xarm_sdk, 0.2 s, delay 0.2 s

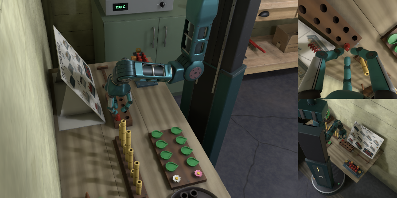R 312 -158 917, -1 0 -100, 27 96 0, 20, tips 0 -19 152, 16 9 153, -16 9 153. Base. Camera 910 544 1741, -57 -51 -64, -70 71 6
arm.set_servo_cartesian([311.6, -158.0, 916.5, -179.9, -0.6, 164.2])
arm.set_gripper_position(116)
arm.move_thumb(0.0, -18.6, 152.3)
arm.move_index(16.0, 9.3, 152.9)
arm.move_middle(-15.7, 9.1, 152.6)
base.move(0.0, 0.0, 0.0)

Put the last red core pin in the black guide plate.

arm.set_servo_cartesian([311.3, -158.1, 886.6, -180.1, -0.2, 164.2])
arm.set_gripper_position(117)
arm.move_thumb(0.0, -18.7, 152.3)
arm.move_index(16.0, 9.5, 152.8)
arm.move_middle(-15.4, 8.7, 152.6)
base.move(0.2, 0.0, 0.0)
